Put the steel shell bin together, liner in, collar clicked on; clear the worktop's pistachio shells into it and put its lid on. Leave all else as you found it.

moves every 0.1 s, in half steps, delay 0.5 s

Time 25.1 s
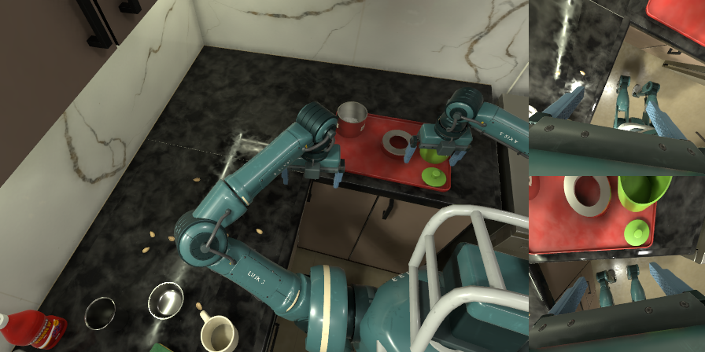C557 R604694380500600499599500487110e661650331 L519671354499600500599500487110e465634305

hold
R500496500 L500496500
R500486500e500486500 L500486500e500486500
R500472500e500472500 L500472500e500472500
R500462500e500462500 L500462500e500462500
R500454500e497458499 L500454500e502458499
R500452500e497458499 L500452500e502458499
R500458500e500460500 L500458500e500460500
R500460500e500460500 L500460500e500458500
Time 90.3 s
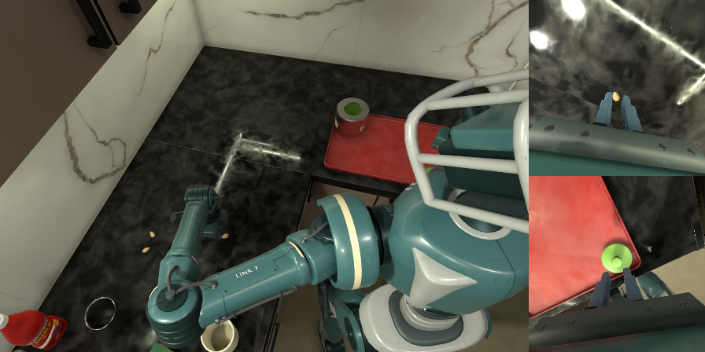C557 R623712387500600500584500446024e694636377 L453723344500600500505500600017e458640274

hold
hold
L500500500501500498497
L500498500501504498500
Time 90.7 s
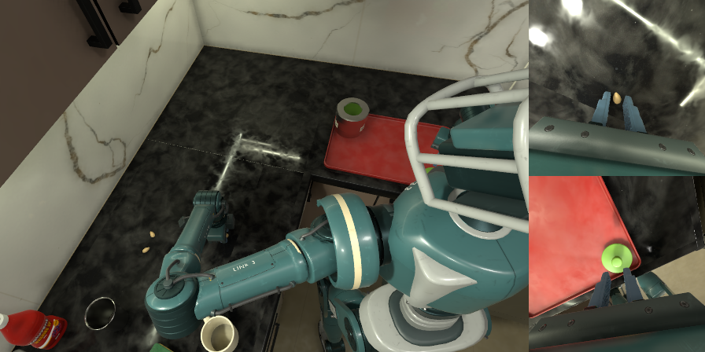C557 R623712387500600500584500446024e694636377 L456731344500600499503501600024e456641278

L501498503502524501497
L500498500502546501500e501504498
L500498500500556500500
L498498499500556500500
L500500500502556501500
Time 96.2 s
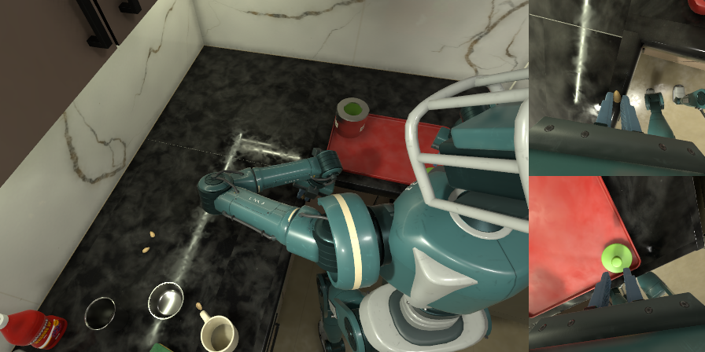C557 R623712387500600500584500446024e694635377 L518731377469594510591533475015e464670349

hold
L498506499
L501506498
hold
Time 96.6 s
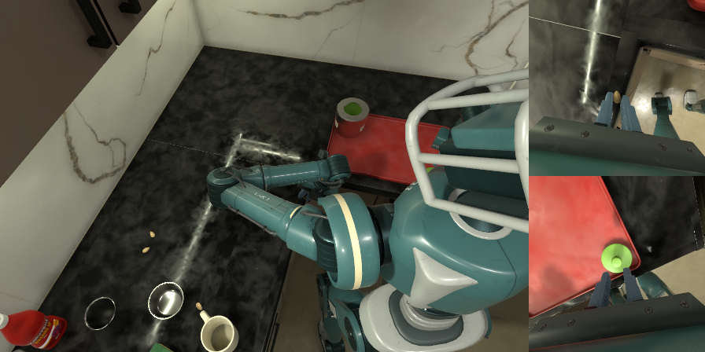C557 R623712387500600500584500446024e694635377 L519731377461591513588541476015e467671352

hold
L497502501
hold
hold
L497502501499500502497
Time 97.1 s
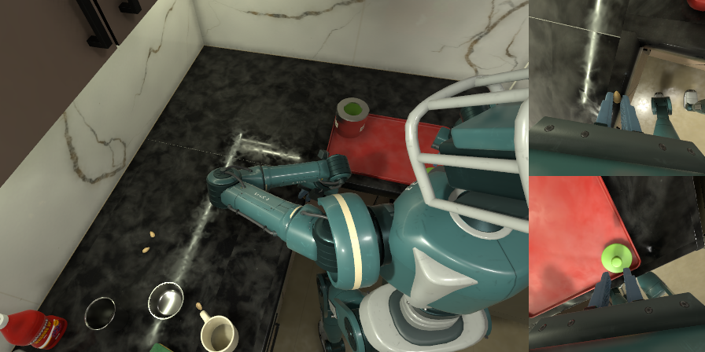C557 R623712387500600500584500446024e694635377 L519732377461591513588541476015e467671353

hold
L497504501
hold
hold
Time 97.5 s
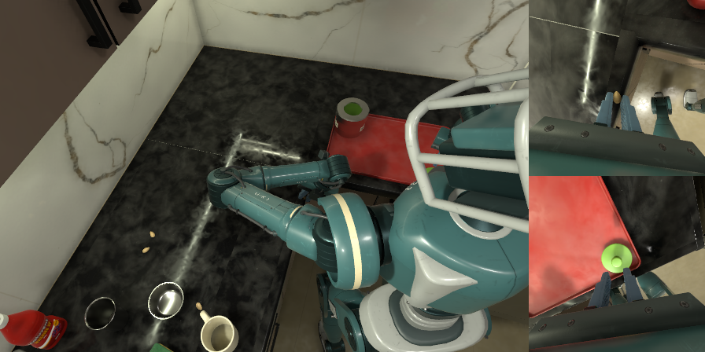C557 R623712387500600500584500446024e694635377 L519732377462591512588540476015e467672353

hold
L497502501
L495498502499498497500
L495496502497500489500
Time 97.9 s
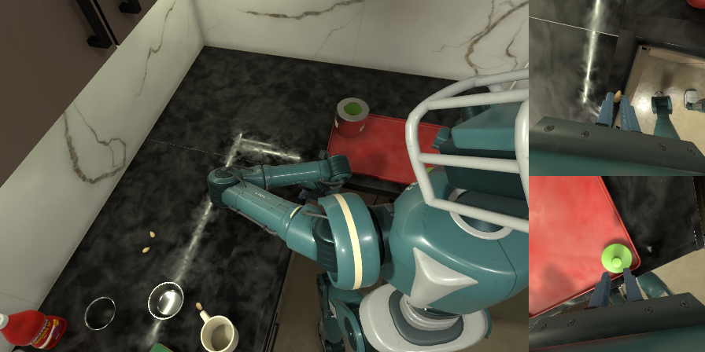C557 R623712387500600500584500446024e694635377 L519732377461591512588541475013e468672353

L494496503495500479497
L492498503492500469496
L486496504488500462500
L483496507489500465497
L488496505494500481500
hold
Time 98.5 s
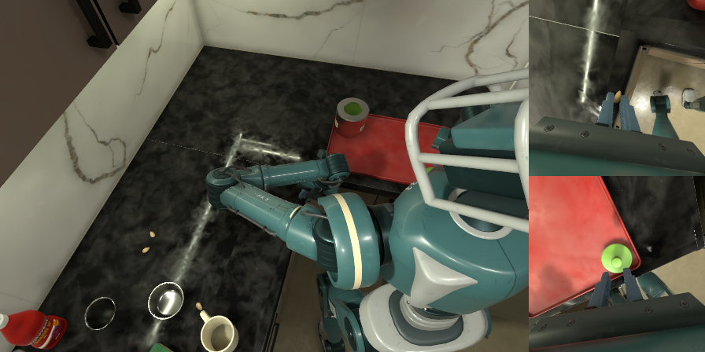C557 R623712387500600499584500446024e694635377 L519731377464593511589537475012e466671351

L500500500500500500509
L500500500
L499496502500500500508
L502474513500498500500
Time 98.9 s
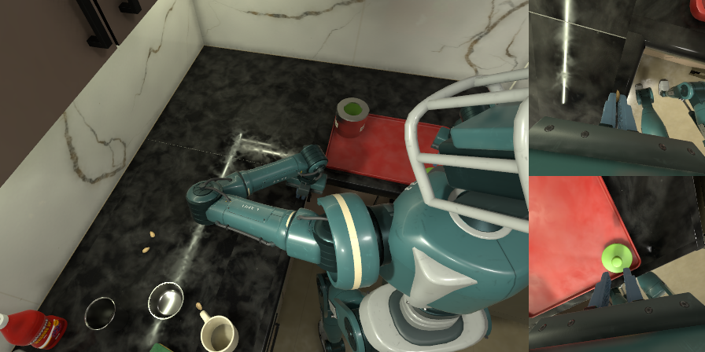C557 R623712387500600500584500446024e694635377 L516731378489599503596512473006e457666338

L506450528501496498500
L510442557499494497500
L514442589499492497500
L526448604499492497500
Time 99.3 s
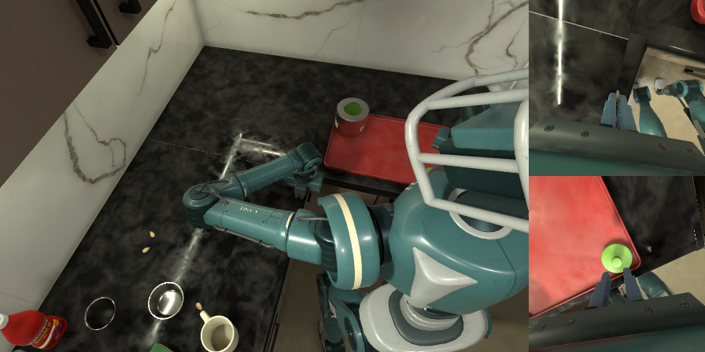C557 R623712387500600500584500446024e694635377 L515731378491600502596509473006e457665337

L539456606501492498500
L554462603502492496500
L568468599502492496500
L579474591501490498500
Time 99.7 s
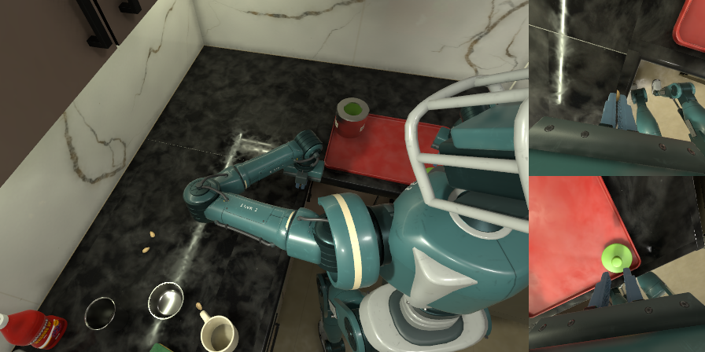C557 R623712387500600500584500446024e694635377 L516722385492600502597508476006e458663341

L585478588502490496500
L589480585502492496500
L589480585502492496500
L588480582502492496500
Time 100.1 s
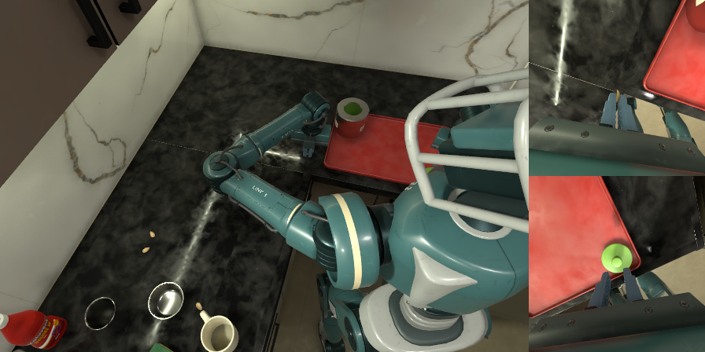C557 R623712387500600500584500446024e694635377 L525711408495600501598505482006e470661359

L582482577502492496500
L565486561501492498500
L546490545503494499500
L523496526
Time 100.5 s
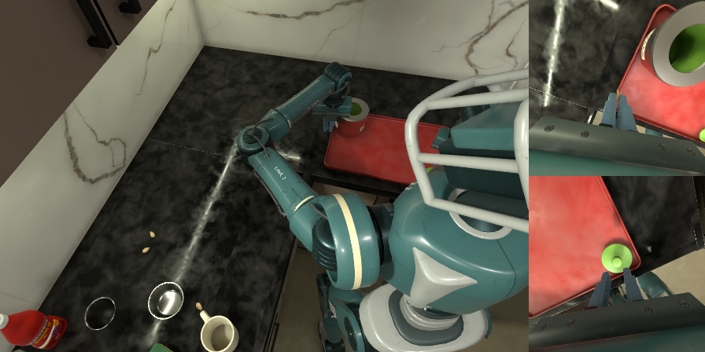C557 R623712387500600500584500446024e694635377 L543706427497600500599503489006e490658376

hold
hold
hold
hold
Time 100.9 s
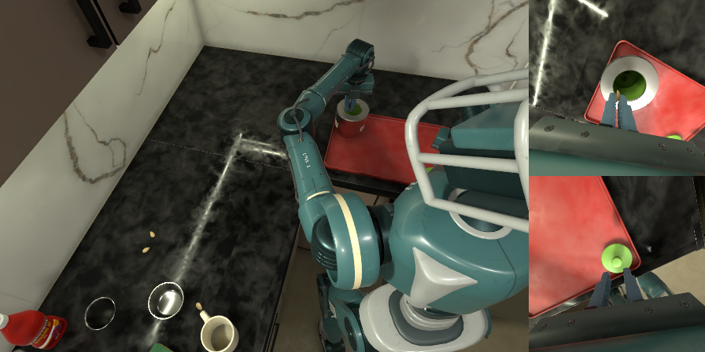C557 R623712387500600500584500446024e694635377 L561702443500600499600500495006e515654384

hold
L500530500
L500558500
L501572503
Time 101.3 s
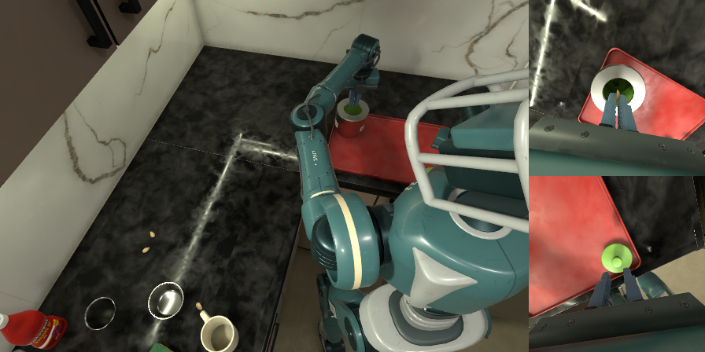C557 R623712387500600500584500446024e694635377 L564701446500600500600500496006e520653385

L499570502
L500562500
L500548500
L503526499
hold
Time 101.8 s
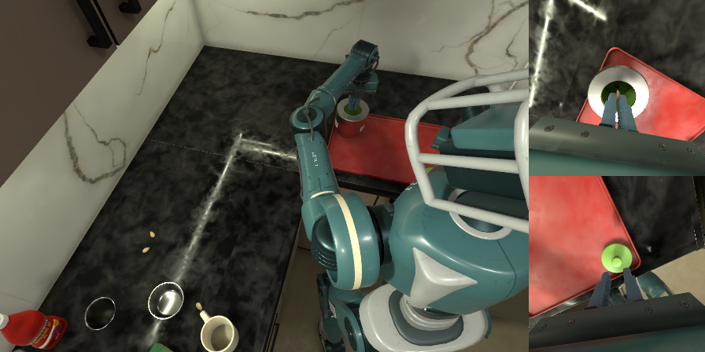C557 R623712387500600500584500446024e694635377 L564708446500600500600500496006e520656385

L500498500
hold
hold
hold
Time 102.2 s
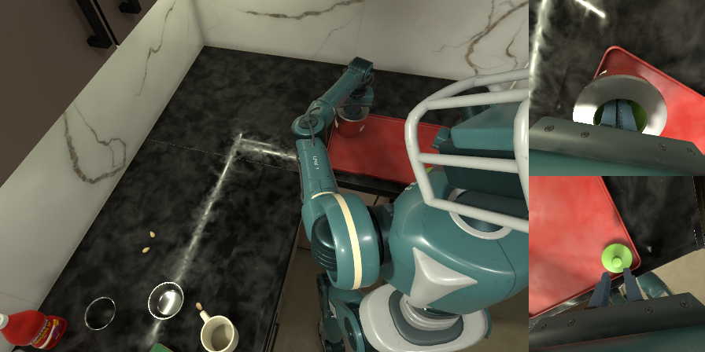C557 R623712387500600500584500446024e694635377 L564721446500600500600500496006e521663384

L500500500500500500511
hold
hold
hold
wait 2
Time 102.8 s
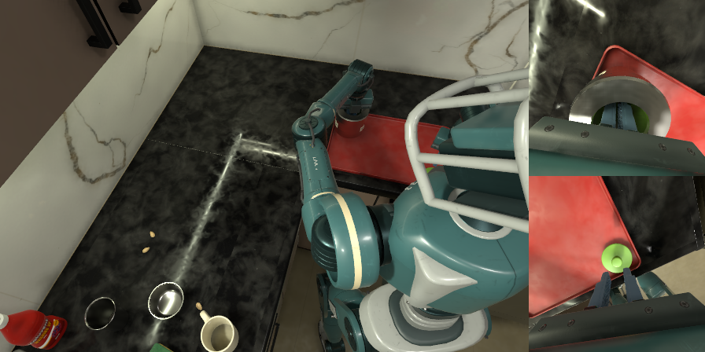C557 R623712387500600500584500446024e694635377 L564722446500600500600500496006e521663384

hold
hold
hold
hold
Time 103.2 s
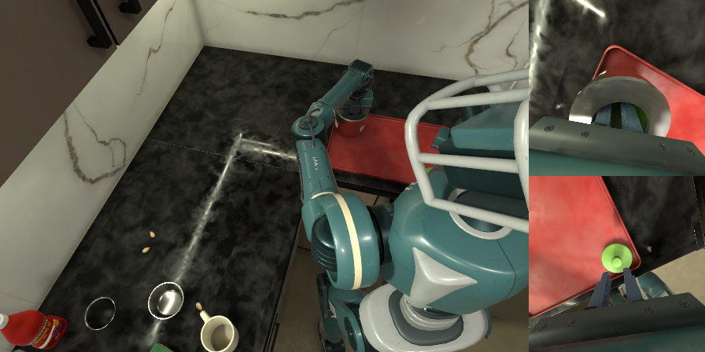C557 R623712387500600500584500446024e694635377 L564722446500600500600500496017e521663384

hold
L500470500
L500438500
L500422500
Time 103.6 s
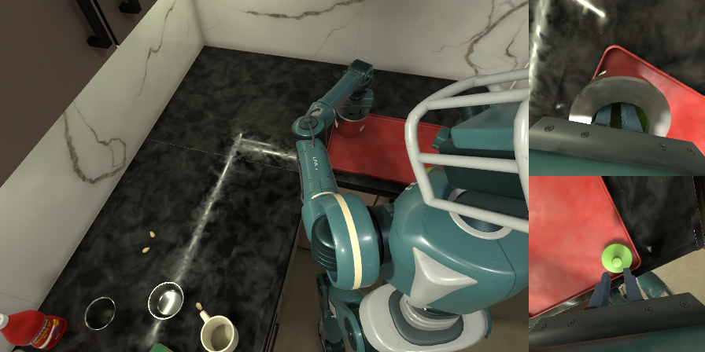C557 R623712387500600500584500446024e694635377 L564722446500600500600500496017e521663384

L496422498500496500500
L478438486500482500500
L456462472498466499500
L432484457498452499500
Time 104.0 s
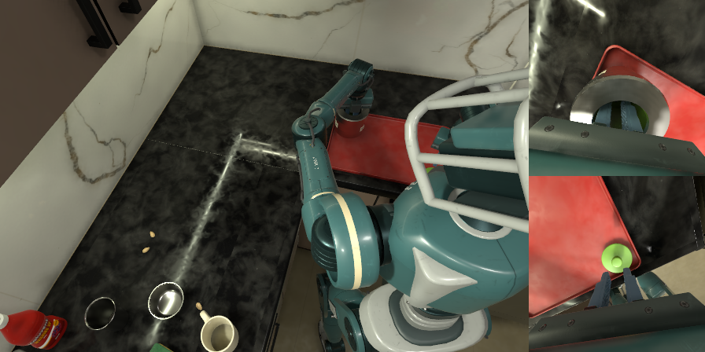C557 R623712387500600499584500446024e694635377 L564720446500600500600500496017e521662384

L415498446498444499500
L409508441498440499500
L409514441498440499500
L411516442498440499500
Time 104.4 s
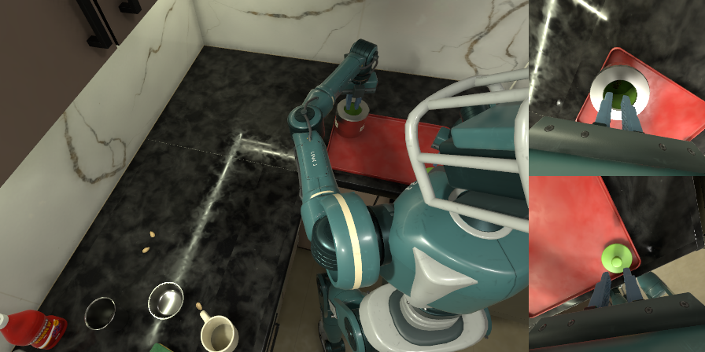C557 R623712387500600500584500446024e694635377 L562703445500600501600500502017e517654385

L411516442498440499500
L408514443498440499500
L408514443498440499500
L410514444498438499500
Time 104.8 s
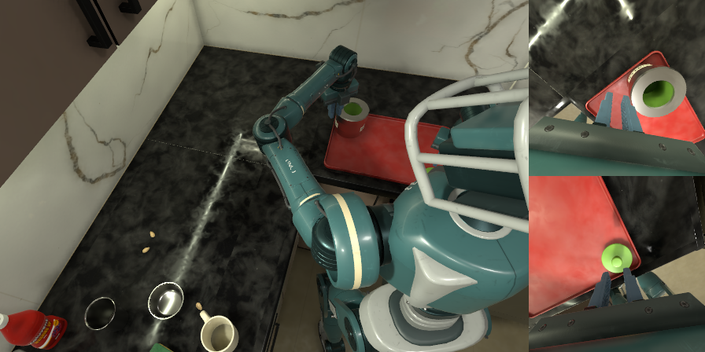C557 R623712387500600499584500446024e695635377 L545702434500600501591500542017e495656378

L410514444498438499500
L410514444497440501500
L409514441497440501500
L410514444498440499500
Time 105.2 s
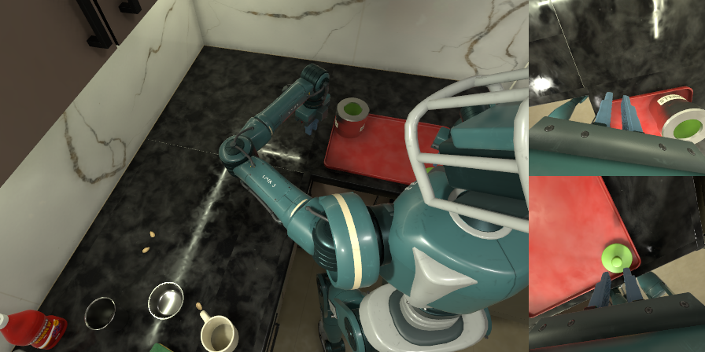C557 R623712387500600499584500446024e695635377 L524705422500600501563499578017e475659365

L410514444498440499500
L410512444498440499500
L410512444500442500500
L410514444500440500500
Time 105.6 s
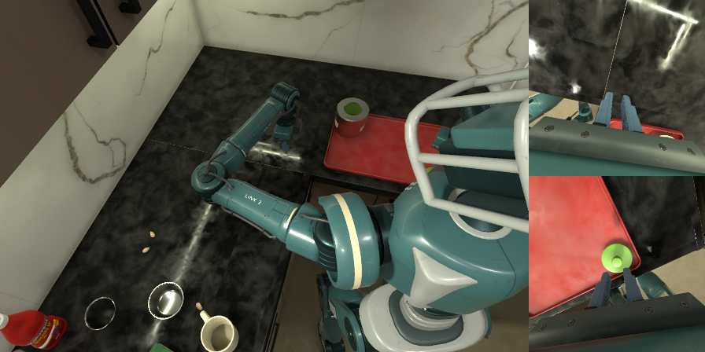C557 R623712387500600499584500446024e695635377 L504708409500600501520499598017e461660347

L409514445500440500500
L409514445498440499500
L410514444498440499500
L410512444499442502500
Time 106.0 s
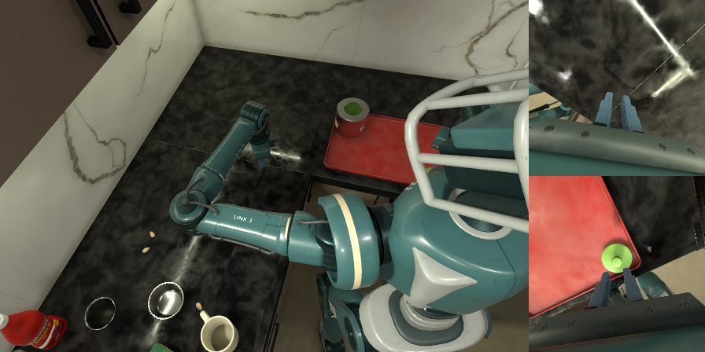C557 R623712387500600499584500446024e694635377 L484711396500600500474500597017e452658327

L410512444499442502500
L409514445500440500500
L407514444500440500500
L410514444500440500500
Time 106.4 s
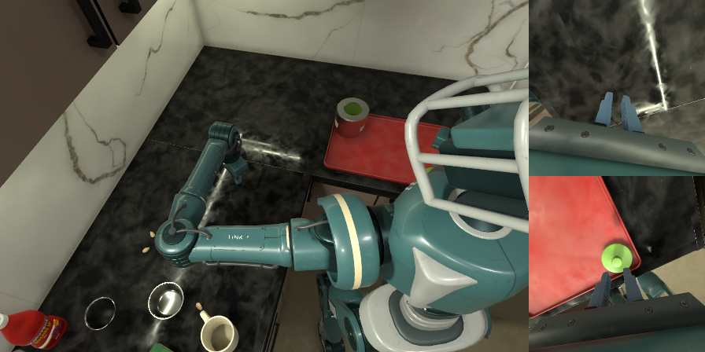C557 R623712387500600500584500446024e695635377 L464714383500600500433500574017e450654309

L409512445500440500500
L408512443500440500500
L408514443500442500500e502500488
L409514445500442500500e500506496
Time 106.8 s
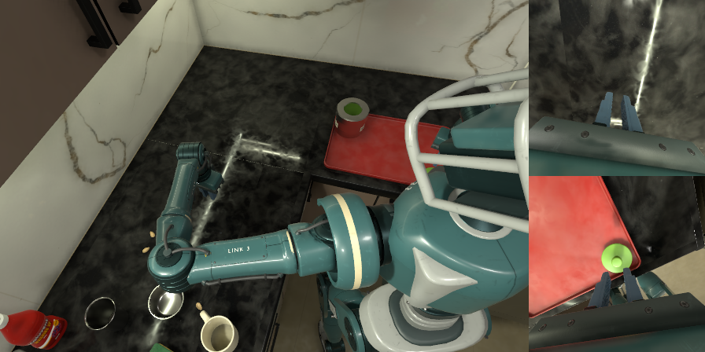C557 R623712387500600500584500446024e694635377 L443717370500600500407500537017e450649296

L413512447500444500500e498506504
L430510457499454502500
L449508469499466502500
L473504483499482502500
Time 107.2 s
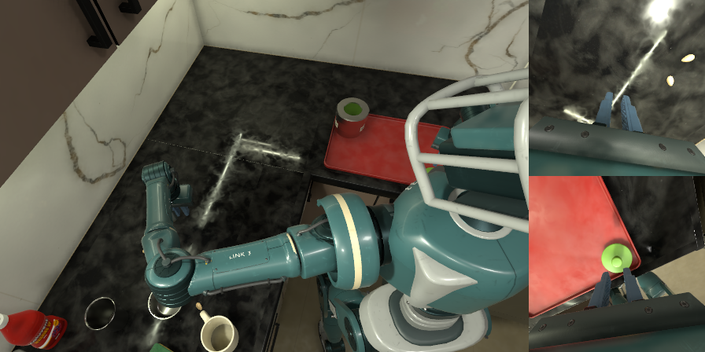C557 R623712387500600500584500446024e694635377 L423720357500600500400500490017e452646290

hold
hold
hold
L493512512500520500507
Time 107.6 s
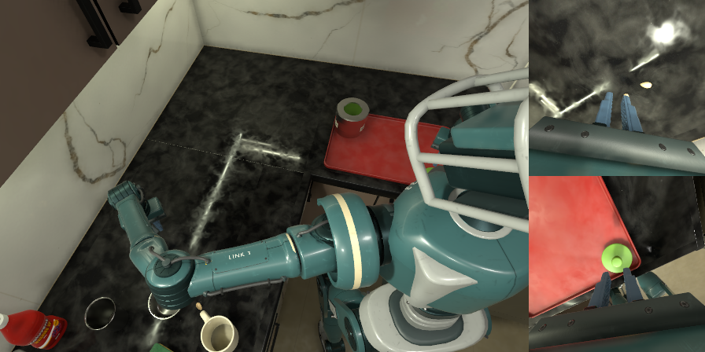C557 R623712387500600500584500446024e694635377 L405723346500600500413500451017e452647290

L488524523500538500500
L490532519500538500500
L494534511500530500500
L498526504500518500500
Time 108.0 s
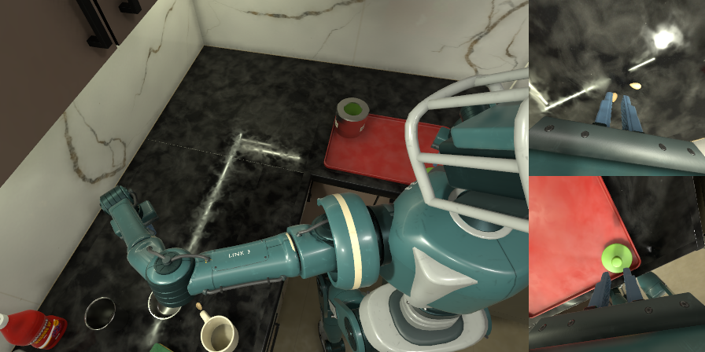C557 R623712387500600500584500446024e694635377 L401723344500600500417500444017e451648291

L499518502
hold
L500504500
hold
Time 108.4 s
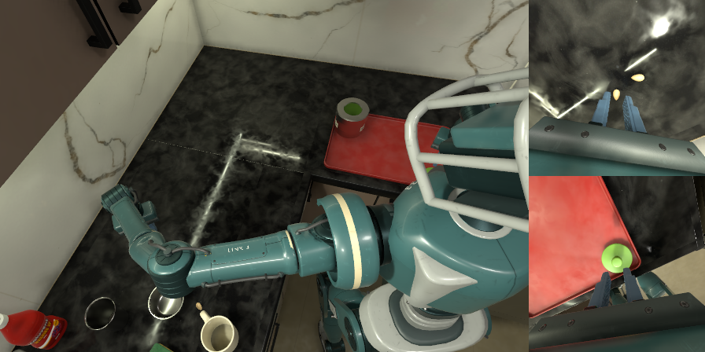C557 R623712387500600499584500446024e694635377 L400728347500600500407500463024e450650296

hold
L500500500500500500497
L504498502
L525498509
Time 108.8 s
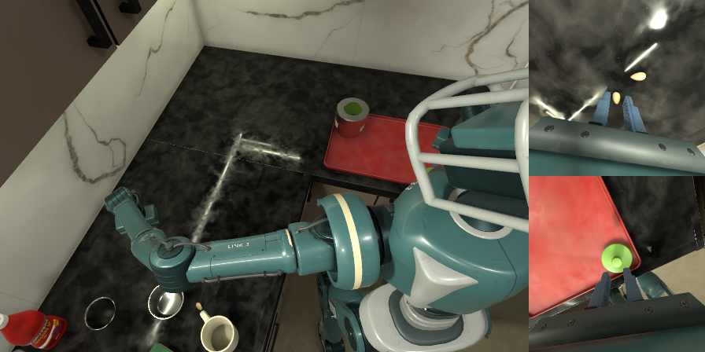C557 R623712387500600500584500446024e694635377 L399731348500600500404500470024e450651298

L549498514500500500497
L567498519
L578498523
L584500526
L584500526501500498500
L584500526
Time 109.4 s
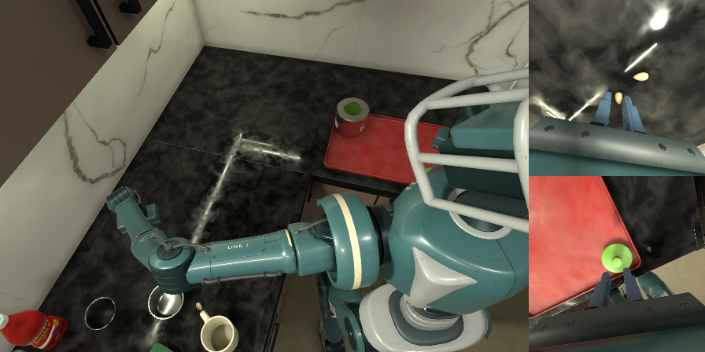C557 R623712387500600499584500446024e694635377 L401731349500600500404500471021e450651297

L583500523501500498497
L583500523499500497497
L584502526
L585502527
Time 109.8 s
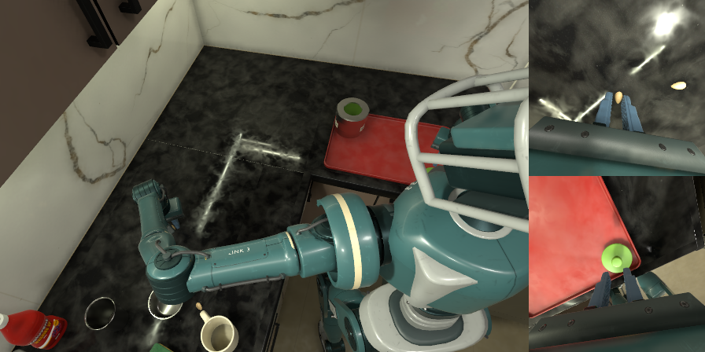C557 R623712387500600500584500446024e694635377 L418731354499600500404499471018e451648292

L582500525
L582500525
L584500526
L583500523
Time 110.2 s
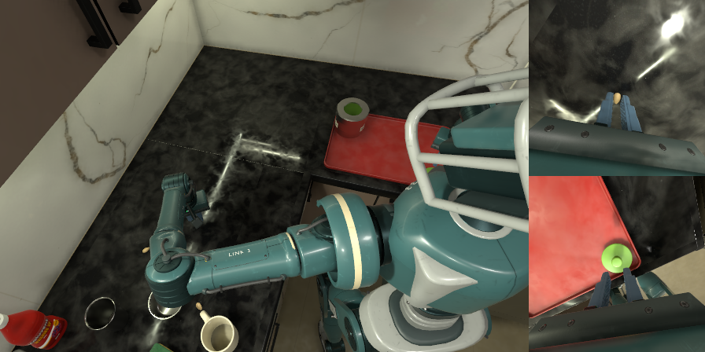C557 R623712387500600500584500446024e694635377 L436731359500600500404500471015e451647291

L583500523
L584500526
L584500526
L582500525498500499500
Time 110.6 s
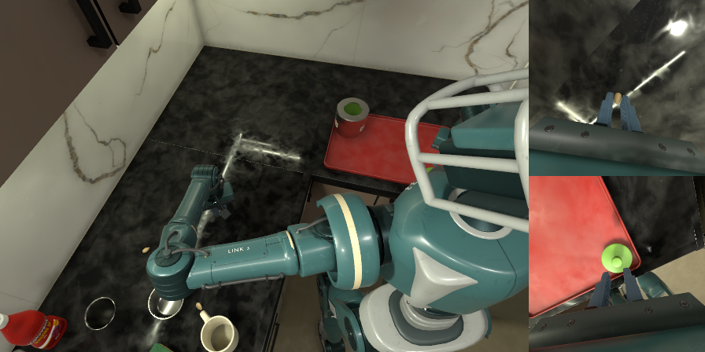C557 R623712387500600500584500446024e694635377 L455731365500600500404500471015e451649295

L580500524e502524560
L580500524500502500500
L578500523500508500500
L570502517499524497500
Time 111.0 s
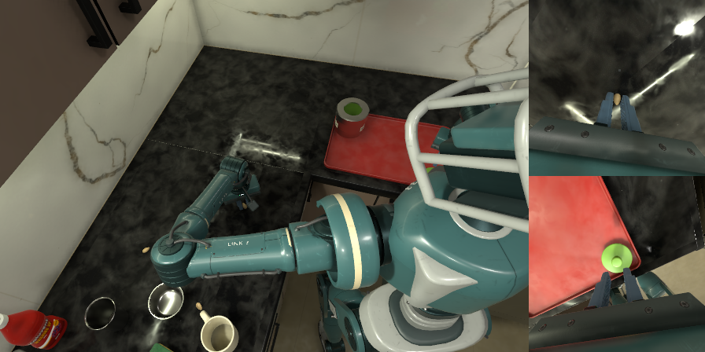C557 R623712387500600500584500446024e694635377 L473731371500600500404500470015e450653303

L559500513501540498500
L546500506500548500500
L538500500500550500500
L533500497500548500500
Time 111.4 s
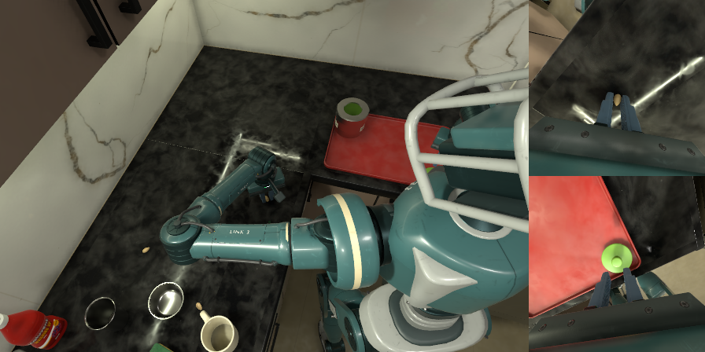C557 R623712387500600500584500446024e694635377 L491731377499600500404499471015e450659316

L527502496501542498500
L515504497501524498500
L505504498500508500500
hold
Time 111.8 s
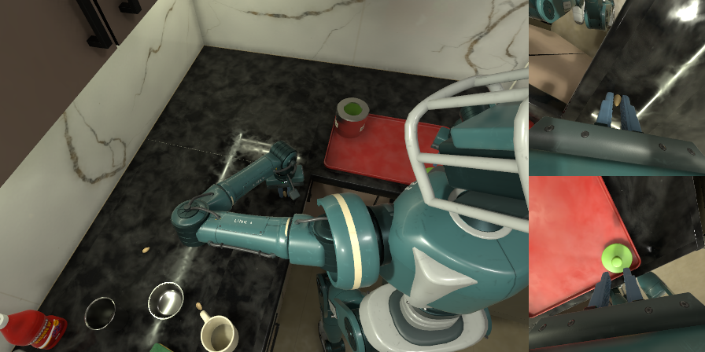C557 R623712387500600500584500446024e694635377 L505731379500600500400500497015e453664326

L500502500
hold
hold
L501500507
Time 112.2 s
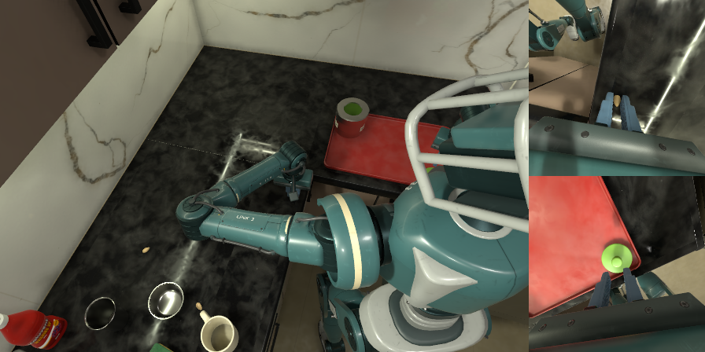C557 R623712387500600500584500446024e694635377 L511731379500600500404500526015e454666330

L505498512
L515498506
L525500495
L525500491502500505500
L520500492503500511500
L515502497505500516500e515506533
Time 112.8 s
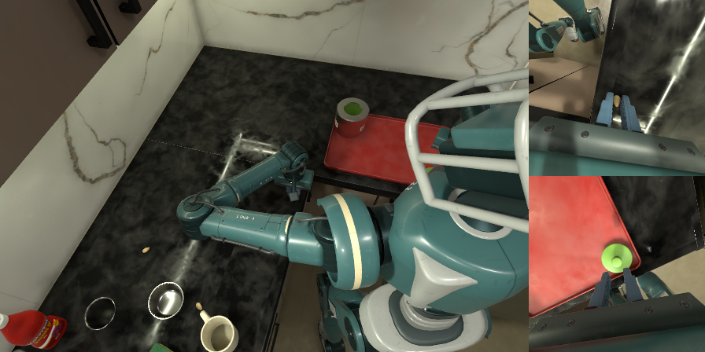C557 R623712387500600500584500446024e694635377 L511731379500600500404500527015e454666331

L511502497507500522500e518506539
L506502497507500526500
L506502497508500527500
L505502498508500527500
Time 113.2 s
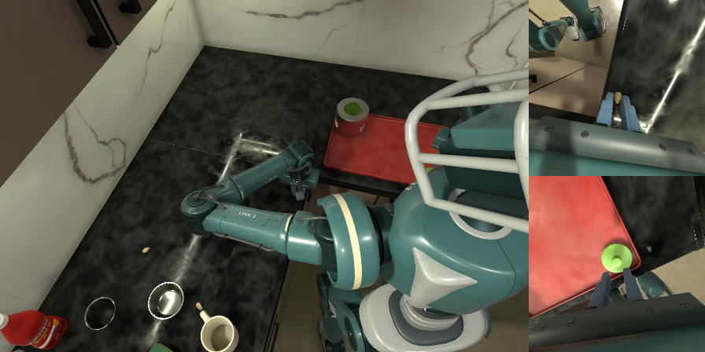C557 R623712387500600500584500446024e694635377 L515731379498600500404498527015e456667334

L503502499508500527500
L503502499507500522500e527510535
L503504499504500514500e520500526
L499504502501500507500e509488518
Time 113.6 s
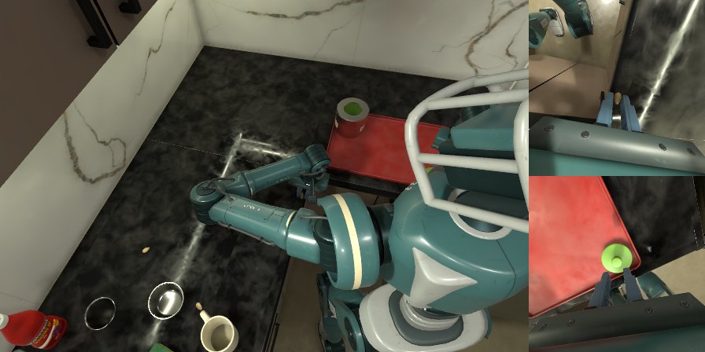C557 R623712387500600500584500446024e694636377 L518731378482598505405482526015e460669343

L497504501e503488508
L496504500e498496499
Le498496499
hold
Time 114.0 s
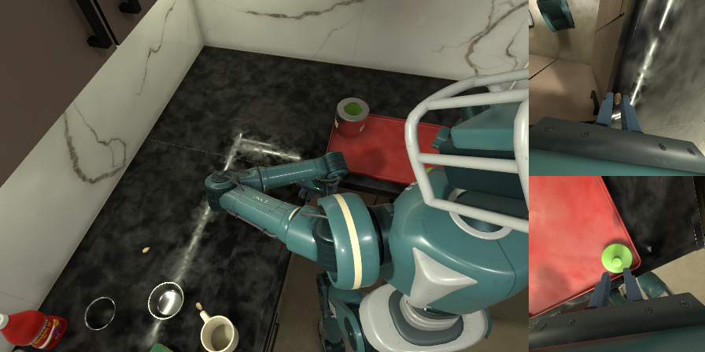C557 R623712387500600500584500446024e694635377 L519732378464593511411462524015e467673351

hold
L500504500
L503504499
hold
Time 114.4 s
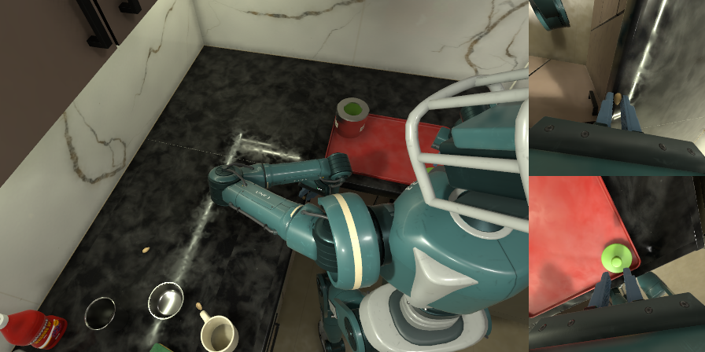C557 R623712387500600500584500446024e694635377 L519732378461591512412459524015e468671354

hold
hold
L500502500500500500497
hold
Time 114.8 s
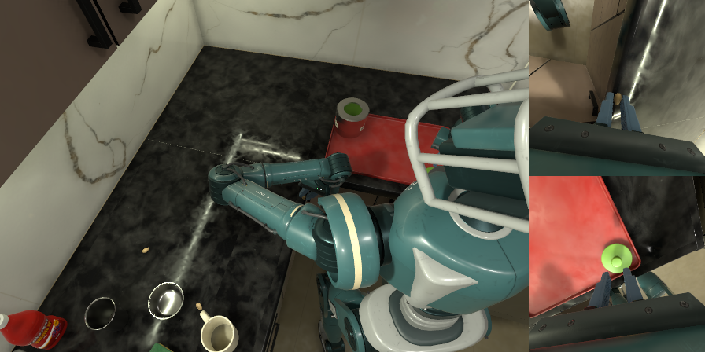C557 R623712387500600500584500446024e694635377 L519732378461591512412459524015e468670354

L500504500501500498496
hold
hold
hold
L498502499498500499496
